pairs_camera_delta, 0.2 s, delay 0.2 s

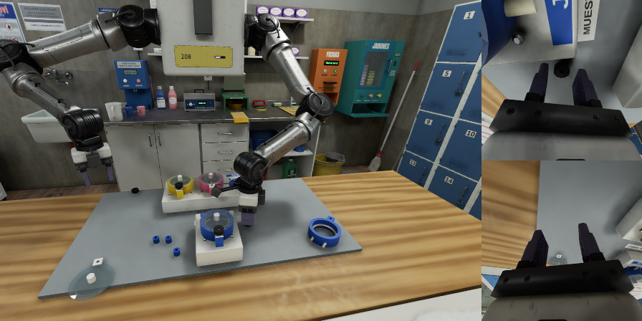R -445 55 701, -2 91 42, 81 -23 53, 50. L 24 176 706, -2 91 42, 11 -41 90, 41. Base. Camera 504, 2 -91 -42

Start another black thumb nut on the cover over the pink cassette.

R: rotation rx=+0.0 ry=-0.1 rz=+0.0 | L: position x=+0 y=+18 z=+9 | base forward=+0 left=+0 turn_left=+0.0
